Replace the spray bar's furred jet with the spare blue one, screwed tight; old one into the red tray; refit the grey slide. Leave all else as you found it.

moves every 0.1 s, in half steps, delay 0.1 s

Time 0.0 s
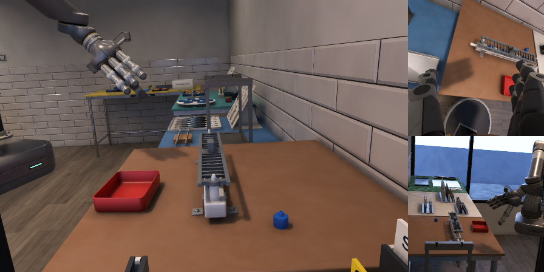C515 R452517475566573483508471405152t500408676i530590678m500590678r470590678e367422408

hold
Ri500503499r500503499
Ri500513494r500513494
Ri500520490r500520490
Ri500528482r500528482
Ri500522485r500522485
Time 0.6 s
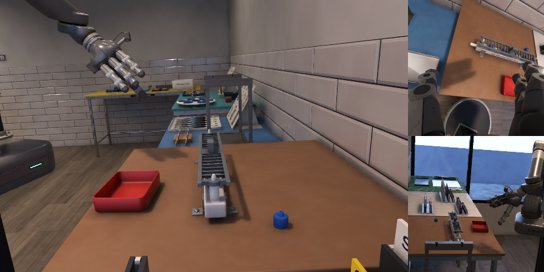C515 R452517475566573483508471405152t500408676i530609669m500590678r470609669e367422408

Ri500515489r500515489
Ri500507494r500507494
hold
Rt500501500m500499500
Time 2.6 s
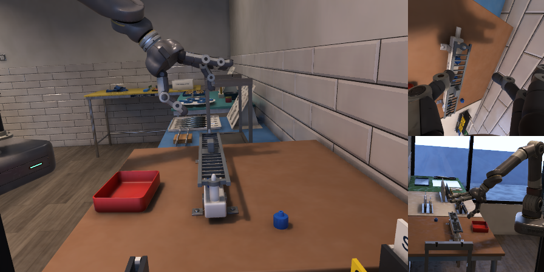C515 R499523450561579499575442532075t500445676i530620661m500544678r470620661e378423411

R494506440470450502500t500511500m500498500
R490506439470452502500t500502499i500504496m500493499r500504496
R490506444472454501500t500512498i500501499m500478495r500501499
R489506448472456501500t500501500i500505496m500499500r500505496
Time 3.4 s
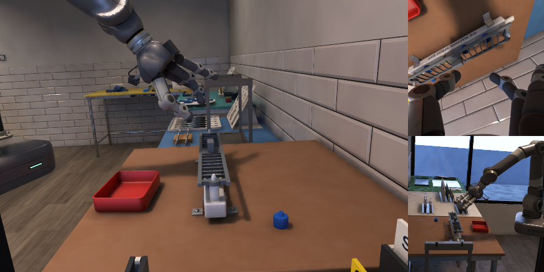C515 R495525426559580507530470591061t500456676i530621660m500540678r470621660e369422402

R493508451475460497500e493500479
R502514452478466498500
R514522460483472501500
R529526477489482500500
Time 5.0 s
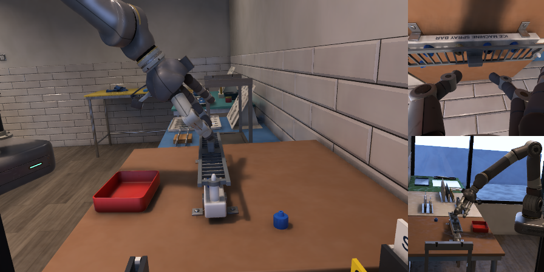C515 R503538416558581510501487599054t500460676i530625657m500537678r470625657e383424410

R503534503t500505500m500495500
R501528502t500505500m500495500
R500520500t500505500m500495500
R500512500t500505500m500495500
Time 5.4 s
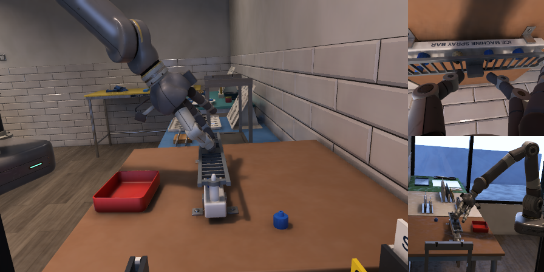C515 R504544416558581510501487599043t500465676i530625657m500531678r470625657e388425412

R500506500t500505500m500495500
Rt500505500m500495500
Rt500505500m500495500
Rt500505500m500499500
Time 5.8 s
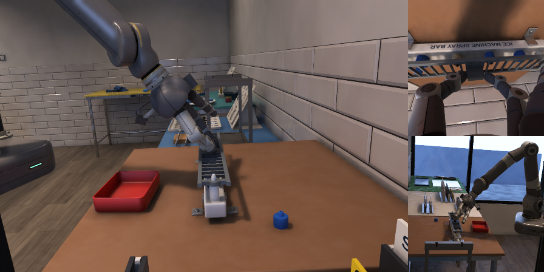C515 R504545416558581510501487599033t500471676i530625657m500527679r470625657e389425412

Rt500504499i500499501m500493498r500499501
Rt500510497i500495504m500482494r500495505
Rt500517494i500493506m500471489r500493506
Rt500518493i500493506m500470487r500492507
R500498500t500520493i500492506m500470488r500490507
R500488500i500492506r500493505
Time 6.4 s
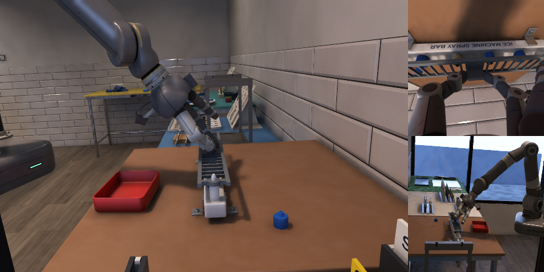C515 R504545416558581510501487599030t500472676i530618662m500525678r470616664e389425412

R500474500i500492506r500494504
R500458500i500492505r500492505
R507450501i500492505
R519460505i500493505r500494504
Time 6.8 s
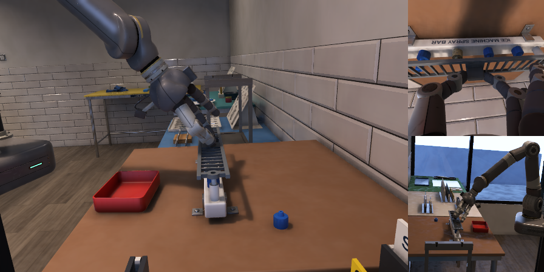C515 R504538416558581510500487599030t500472676i530608670m500525678r470607670e384424411

R534478510i500492504r500495503
R554502516i500495502e547516539
R571520520i500500499r500499500
R579534523i500497501r500499500
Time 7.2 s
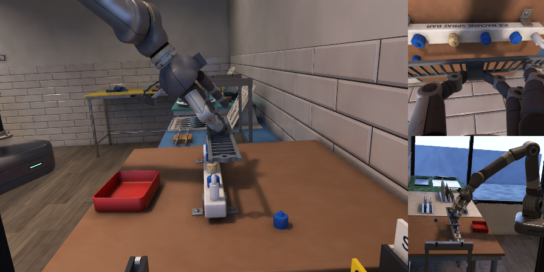C515 R514535419557581510501487599030t500472676i530600674m500525678r470601674e393427418

R576542520i500494502r500499500
R559554517r500497501
R540562512i500496502r500496502
R519564505
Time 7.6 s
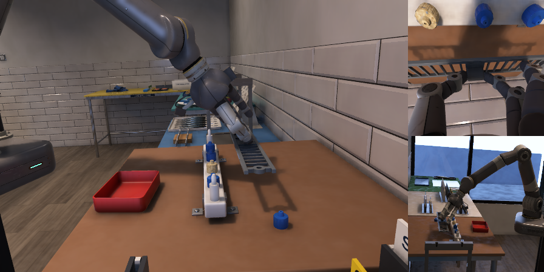C515 R529546423557582510501487599030t500472676i530595676m500525678r470599674e409435423

R504560500r500496502e536518487
R499544498
R497528499
R497512499
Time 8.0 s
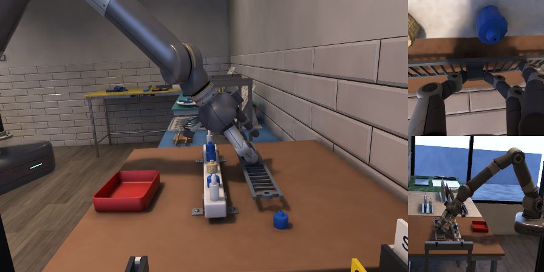C515 R530558424557581510501487599030t500472676i530594676m500525678r470595676e415438421

hold
hold
hold
R502506499
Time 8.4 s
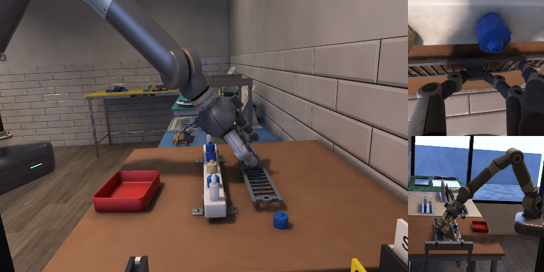C515 R530559424558581510501487599030t500472676i530594676m500525678r470595676e416438420

R502514499
R502518499
R500514500
R497510499
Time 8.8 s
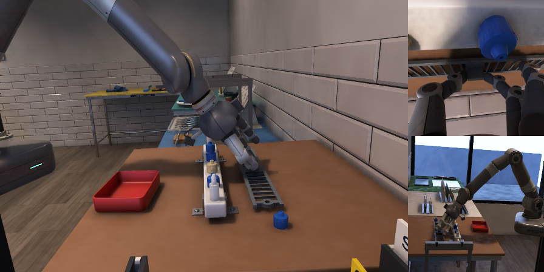C515 R531562424558581510501487599030t500472676i530594676m500525678r470595676e418439418

R498506501
R500502500500498500500
R500500500
R500500500500500500500
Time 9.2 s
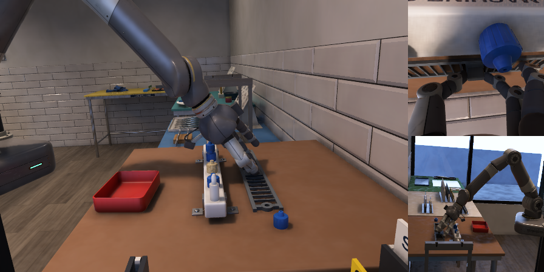C515 R530563424558581510500487599030t500472676i530594676m500525678r470595676e419439417

hold
hold
Rt500510497m500484495
Rt500499500m500499500
Rt500498500m500501500
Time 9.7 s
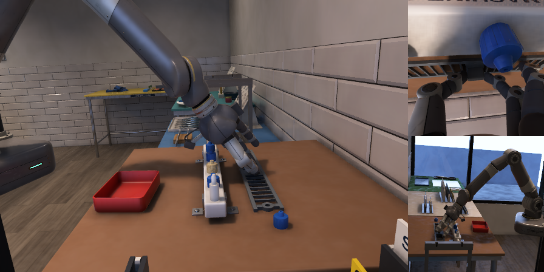C515 R530563424558581510500487599034t500470676i530594676m500527678r470595676e419439417

Rt500497500m500502500
Rt500497500m500503500
Rt500493500i500509496m500508500r500508496
Ri500519490r500517491
Rt500496500i500523486r500517490
Ri500519487r500516490
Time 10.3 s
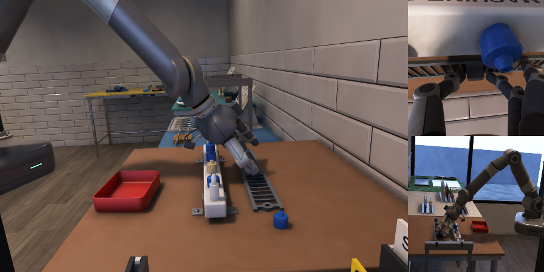C515 R530563424558581510500487599045t500465676i530603673m500533678r470602673e419439417

R500496500t500501500m500499500r500512491
R499480498i500507494r500511491
R499462498500502500500i500504496r500508493
R500450500505508502500
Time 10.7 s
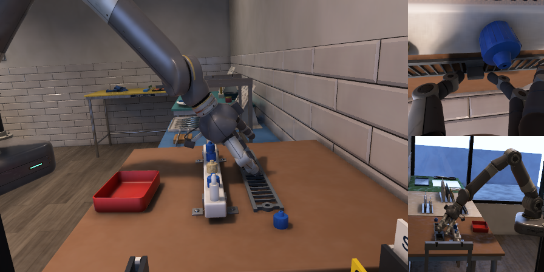C515 R530560423558581510500487599047t500464676i530622660m500534678r470621660e416438420

R501448502513520505500i500504496
R499456498526542511500i500503497
R497470499539562516500e487508557
R497478497545574520500e493514561
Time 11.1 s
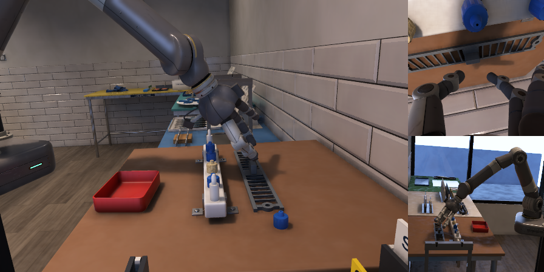C515 R530550423555583510524473593046t500464676i530620661m500533678r470624657e411438429

R497480497545578520500i500503497e497518555
R493480494545582520500i500503497e497518551
R490482491543584519500i500503497
R490484491541584520500i500506494
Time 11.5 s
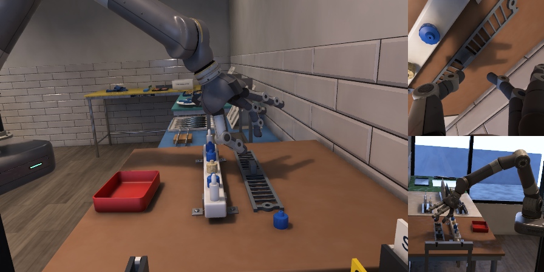C515 R529546422548588508575455548046t500464676i530618663m500533678r470624657e410441441

R487488490541586520500
R486490488538586519500e505528543
R486492488536586518500e508532544
R485494489533588517500e510532539
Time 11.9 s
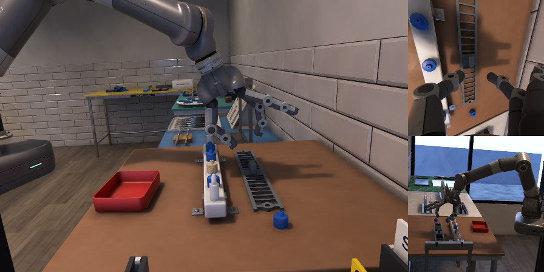C515 R525543420539592507590463477046t500464676i530619662m500533678r470624657e411447450

R484498487533588517500e511534537
R484498487531588517500e515538535
R485498489528590516500e516538534
R484500487527590517500e518540532
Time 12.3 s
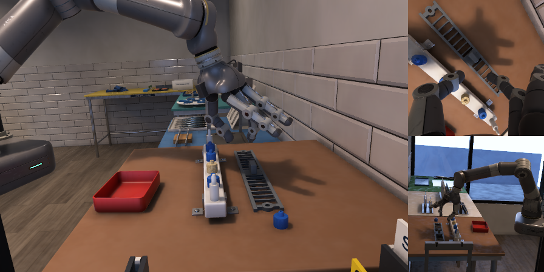C515 R522542418531595505556486418046t500464676i530619662m500533678r470624657e414455458

R484500487524590516500
R484500487521592515500
R484500487521592515500
R482500488520592516500e524546520
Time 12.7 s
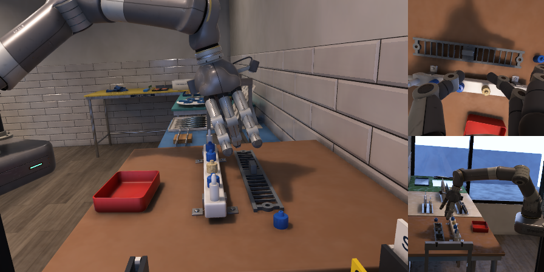C515 R518542415523597504489506401046t500464676i530619662m500533678r470624657e418464464

R483498485517592515500e526550520
R484500487514592514500
R484500487512594514500
R483500485511594515500
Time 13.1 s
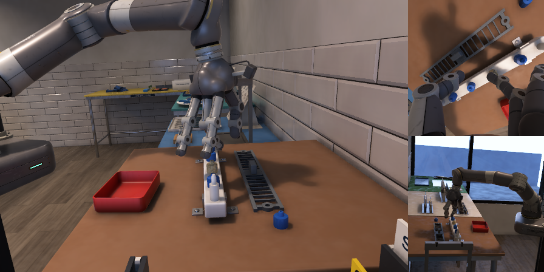C515 R514542412515599502426513434046t500464676i530619662m500533678r470624657e423475468

R484500487508594514500
R484500487505594513500
R484502487505594513500e529554503
R480506484503584512500
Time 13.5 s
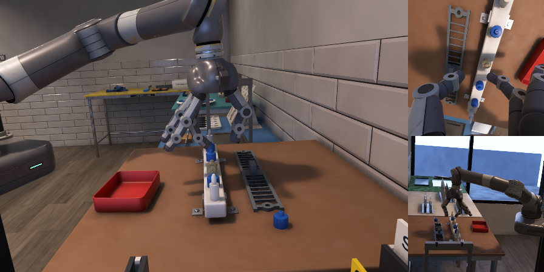C515 R510542410506600501400506502046t500464676i530619662m500533678r470624657e429486469

R477508481500572511500
R480512484500546506500
R491518493
R497514499
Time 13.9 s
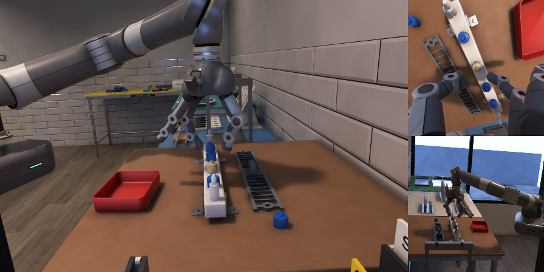C515 R506544406500600500411500546046t500464676i530619662m500533678r470624657e432492470

hold
hold
R499514498t500503500m500497500
R498528501t500505500m500494500
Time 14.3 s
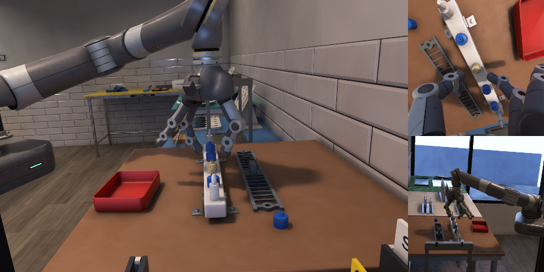C515 R506546406500600500411500545046t500464676i530619662m500533678r470624657e432493470

R498538501t500505500
R500538500t500505500m500494500
R500530500t500505500m500494500
R500518500t500505500m500494500
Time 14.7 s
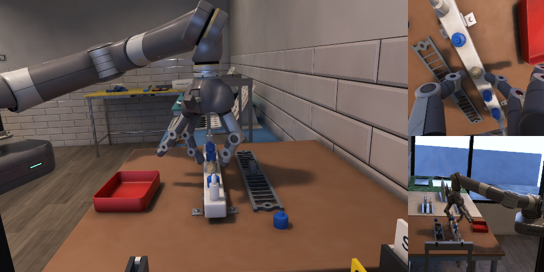C515 R505553406500600500411500545036t500469676i530619662m500528678r470624657e432498471

Rt500505500m500494500
R500502500t500505500m500494500
Rt500505500m500494500
Rt500505500m500499499
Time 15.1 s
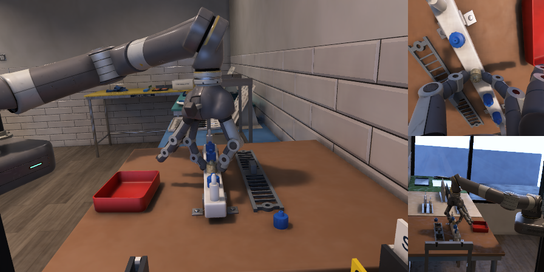C515 R505555407500600500411500545023t500475676i530619662m500521679r470624657e432499471

Rt500510497i500504496m500482493r500497502
Rt500521491i500501499m500466483r500493506
Rt500529485i500497502m500453472r500492506
Ri500495504m500455473r500492506
Rt500529486i500495504m500454473r500492506
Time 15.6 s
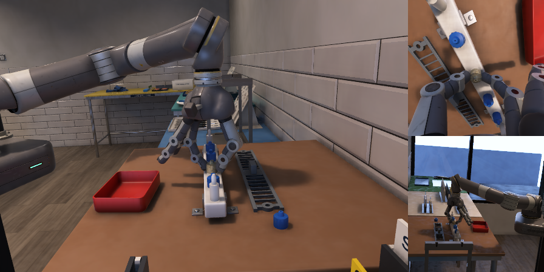C515 R505556407500600500411500545019t500478675i530613667m500520678r470616663e432499471

Ri500497502r500492505
Ri500498501r500492505
Ri500498501r500492505
Ri500497502r500492505
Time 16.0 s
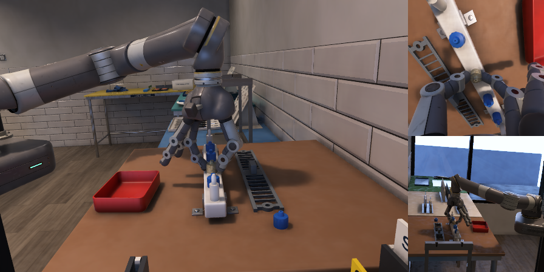C515 R505556407500600500411500545019t500478675i530609670m500520678r470607669e432499471

Ri500495503r500492504
Rr500492504
Rr500492504
R500496500i500497501
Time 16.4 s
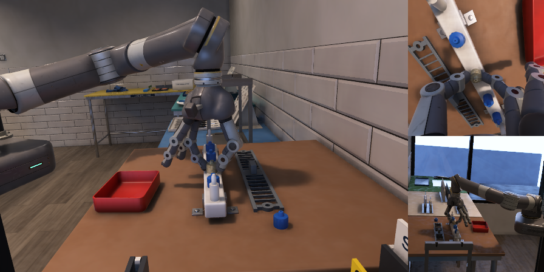C515 R505556407500600500411500545019t500478675i530604672m500520678r470598675e432499471

hold
Ri500497501
Ri500495502
Ri500506497r500512494
hold
Rr500511494
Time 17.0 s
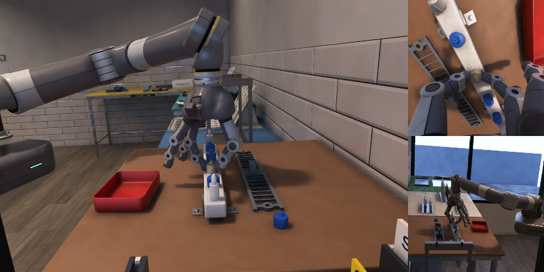C515 R505555407500600500411500545019t500478675i530603673m500520678r470600674e432499471

hold
Rr500502499
hold
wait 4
R500496500500480500500
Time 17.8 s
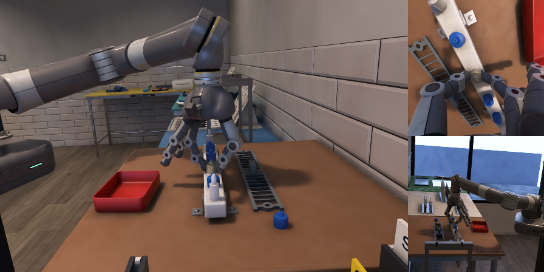C515 R505555407500600500411500545019t500478675i530607671m500520678r470607670e432499471

R500496500500454500500
R498496501499428498500
R500496500499408498500
R500496500500398500500e486440486
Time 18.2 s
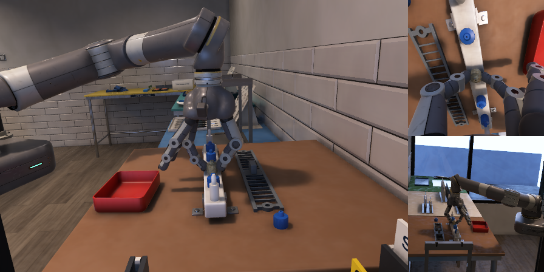C515 R505555407500600500400500505018t500478675i530607671m500519678r470607670e430489470

R500496500500396500500
R498496501499398498500
R498496501499398498500
R498496501500398500500e487442473
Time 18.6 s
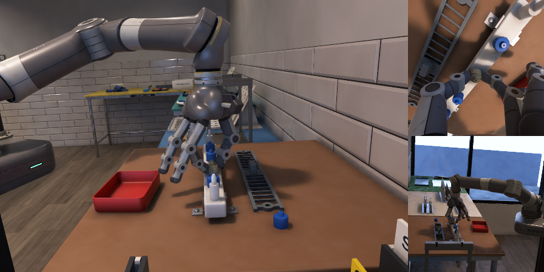C515 R505555406500600500426500432018t500478675i530607671m500519678r470607670e427476465

R498496501500398500500
R498498501500400500500
R498498501500400500500
R498496501502398499500e487448458
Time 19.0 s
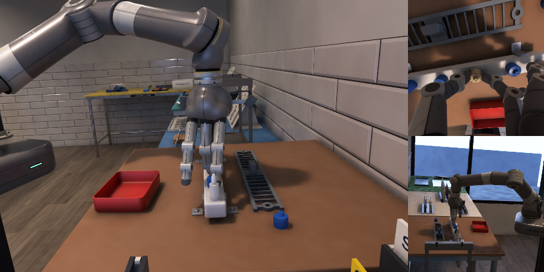C515 R506555406500600499495499400018t500478675i530607671m500519678r470607670e424463458

R498496501502398499500
R498498501500400500500
R498498501501400502500
R498496501501398502500e494464455
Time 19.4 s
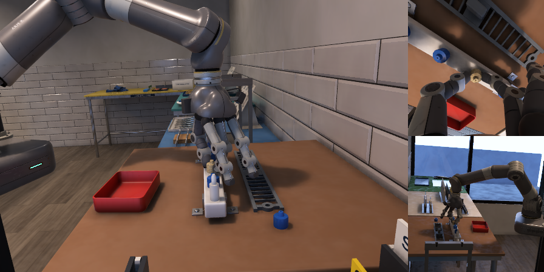C515 R506555406500600500567499426018t500478675i530607671m500519678r470607670e422453447

R498496501500398500500
R498498501500398500500
R497498499501400502500e495474457
R498496501501400502500
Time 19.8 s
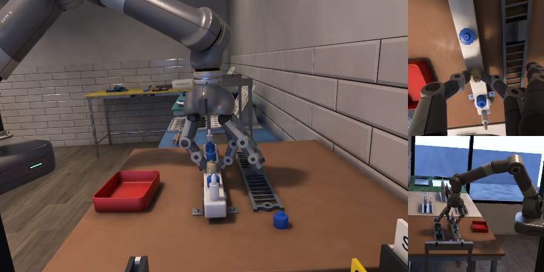C515 R506555407500600499600500495018t500478675i530607671m500519678r470607670e420447438

R498496501501398502500
R497498499501398502500e497484462
R497498499500400500500
R498496501500400500500
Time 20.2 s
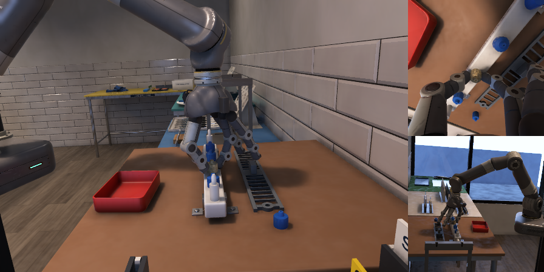C515 R506555407500600500574500567018t500478675i530607671m500519678r470607670e419442429

R500498500501398502500e500490468
R500498500501398502500
R498496501500400500500
R500498500500400500500e497492473
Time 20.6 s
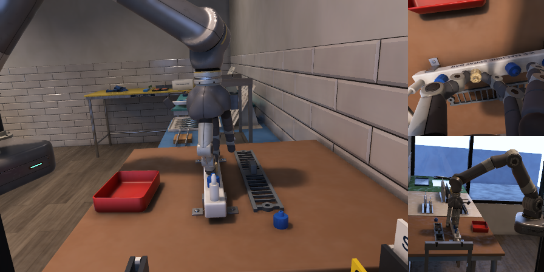C515 R505555407500600500505500600018t500478675i530607671m500519678r470607670e419440421

R500498500500398500500
R500496500498398501500
R500498500500404500500
R500498500500432500500e499498487
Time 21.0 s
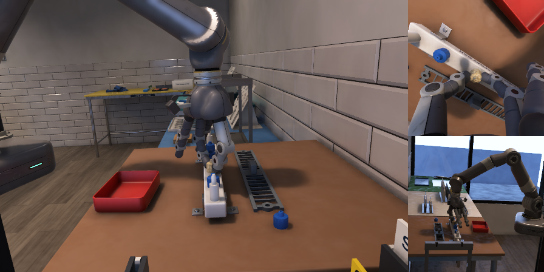C515 R505555406500600500433500574018t500478675i530607671m500519678r470607670e419439415

R500496500500460500500
R498498501500472500500e499498481
R498498501500474500500e499494455
R498498501500474500500e500496437
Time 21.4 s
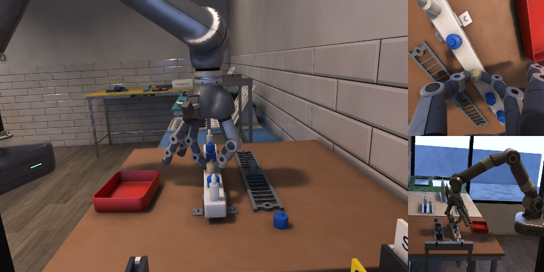C515 R505555406500600500413500549018t500478675i530607671m500519678r470607670e419438410

R500498500500474500500e501498430
R498498501500474500500e500502428
R500498500500480500500e500504442
R501496502502490499500
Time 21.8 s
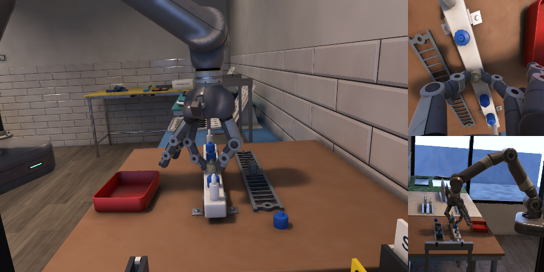C515 R505555406499600500405500530018t500478675i530607671m500519678r470607670e419439395

hold
hold
Rt500490500m500500498
Rt500485499m500509499
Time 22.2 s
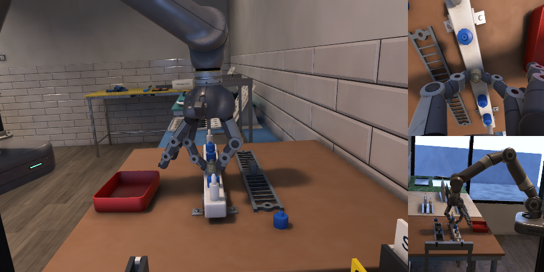C515 R505555406499600500404499528020t500477675i530607671m500519678r470607670e419439394

R500498500499500498500t500483499m500508498
Rt500489500m500510499
Rt500500501m500506501
Rt500506501m500502502
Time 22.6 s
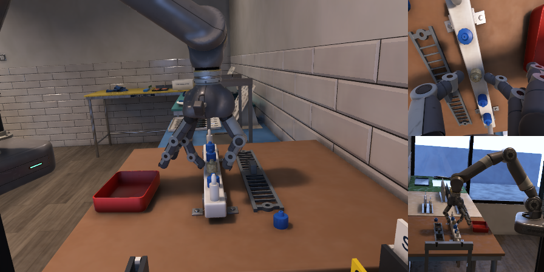C515 R505555406500600500404500528043t500462675i530607671m500528676r470607670e419439395

hold
hold
Rm500499500
hold
hold
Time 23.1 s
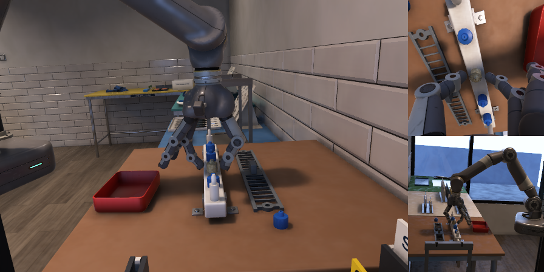C515 R505555406500600500404500528037t500469675i530607671m500529678r470607670e419439395

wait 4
R500502500500544500500
R500502500500588500500
R501500502500602500500
R500500500500602500500
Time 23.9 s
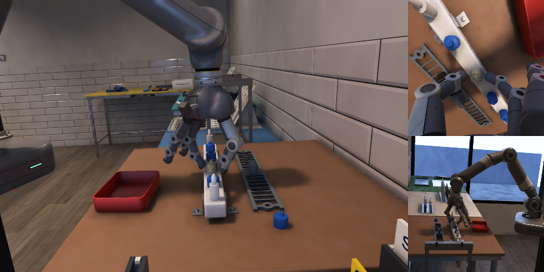C515 R505555407500600500424500565037t500469675i530607671m500529678r470607670e419439397

R500500500500602500500
R498500501500602500500
R498500501500604500500
R499500498500604500500
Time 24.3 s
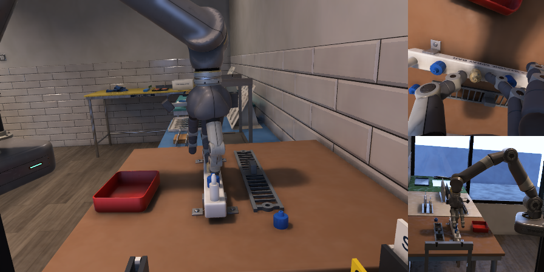C515 R505555407500600500504500600037t500469675i530607671m500529678r470607670e419438402

R499500498500602500500
R500498500500602500500
R500498500500602500500
R500500500500602500500
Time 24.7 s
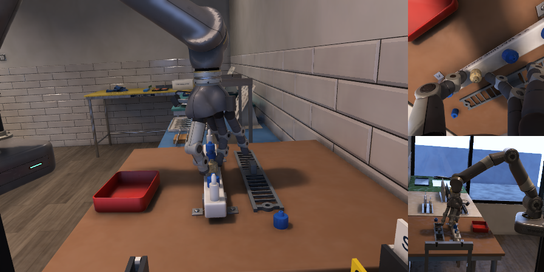C515 R505555406500600500574500567037t500469675i530607671m500529678r470607670e419438407

R500500500500602500500
R498500501500602500500e500502530
R498500501500604500500
R500500500500602500500
